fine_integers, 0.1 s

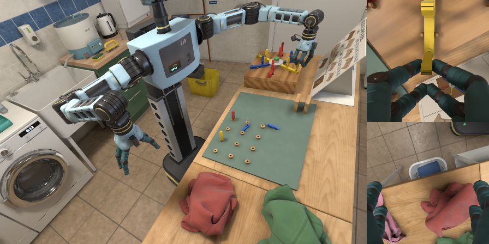R 361 -440 258, 0 0 -100, 0 100 0, 112, tips 19 -66 131, 19 66 131, -19 66 131, -19 -66 131. L 478 514 152, -3 -4 -100, 27 96 -4, 5, tips 19 10 129, 19 -11 130, -19 -5 130, -19 4 130. Base. Camera 840 -543 776, -62 40 -68, 68 71 -19
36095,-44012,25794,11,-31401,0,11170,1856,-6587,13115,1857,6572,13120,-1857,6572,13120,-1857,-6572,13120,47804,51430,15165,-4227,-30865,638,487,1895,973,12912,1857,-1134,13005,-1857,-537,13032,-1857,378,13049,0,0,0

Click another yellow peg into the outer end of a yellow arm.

36076,-44024,25790,10,-31403,-3,11170,1856,-6583,13117,1857,6567,13123,-1857,6567,13123,-1857,-6567,13123,47814,51409,14706,-4222,-30874,606,0,1888,-1438,11507,1857,2755,9915,-1857,3354,9675,-1857,-3503,9620,-2,3,2
